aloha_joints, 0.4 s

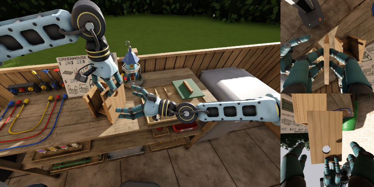R joints 97 45 -116 128 -51 -14 45, 408 75 308, 29 94 -17, -96 29 1, 112, tips 18 -64 131, 19 65 131, -19 65 131, -19 -64 131. L joints 117 44 -94 110 -68 97 133, 414 140 365, 2 0 -100, 41 91 1, 5, tips 19 9 131, 19 -12 131, -19 -12 131, -19 10 131. Torso joints 811. Base. Head 4 47. Camera 134 5 650, 68 5 -73, 7 -100 0
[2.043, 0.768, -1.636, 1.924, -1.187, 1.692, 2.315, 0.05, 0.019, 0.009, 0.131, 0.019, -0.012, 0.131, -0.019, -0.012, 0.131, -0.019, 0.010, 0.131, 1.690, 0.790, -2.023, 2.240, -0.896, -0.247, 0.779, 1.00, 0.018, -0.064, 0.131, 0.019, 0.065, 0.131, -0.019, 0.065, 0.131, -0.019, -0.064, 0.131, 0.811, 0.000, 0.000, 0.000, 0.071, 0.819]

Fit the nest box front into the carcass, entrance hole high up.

[2.093, 0.903, -1.554, 1.915, -1.232, 1.784, 1.566, 0.00, 0.019, -0.016, 0.116, 0.019, 0.025, 0.106, -0.019, 0.024, 0.107, -0.019, -0.023, 0.107, 2.517, 0.362, -2.421, 2.179, -0.266, 0.103, 0.878, 0.81, 0.018, -0.054, 0.132, 0.019, 0.053, 0.131, -0.019, 0.054, 0.131, -0.019, -0.053, 0.131, 0.811, 0.000, 0.000, 0.000, 0.070, 0.819]
